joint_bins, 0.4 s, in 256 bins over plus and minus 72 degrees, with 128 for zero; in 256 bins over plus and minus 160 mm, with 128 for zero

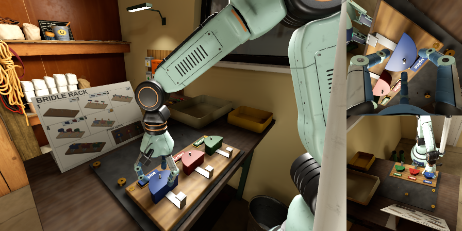R joints -38 4 118 -6 52 29, 281 233 84, -7 0 -100, 97 22 -6, 70, tips 0 -43 146, 38 22 147, -37 22 147. Torso joints 132. Base. Camera -48 410 446, 75 -52 -41, -56 -83 0

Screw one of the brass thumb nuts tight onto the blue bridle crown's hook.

128 127 127 128 130 128 126 128 128 128 128 128 128 128 128 128 128 128 128 128
